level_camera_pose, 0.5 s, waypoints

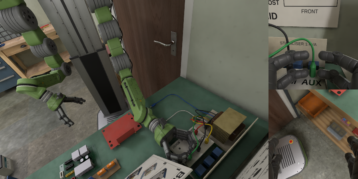R -429 507 435, 55 83 -5, -15 4 -99, 126, tips 18 -74 147, 18 74 147, -18 74 147, -18 -74 147. L 100 493 163, 62 -3 -78, -78 0 -63, 15, tips 18 16 130, 18 -15 130, -18 -15 130, -18 15 130. Base. Camera 560, -13 67 73, 98 19 0
R393627359555583495485504401126t500500500i500500500m500500500r500500500 L525623291562497422422500437015t500500500i500500500m500500500r500500500 B500500500

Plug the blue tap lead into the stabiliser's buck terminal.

L517615315573547450444500417016t500500501i500499501m500499501r500501501
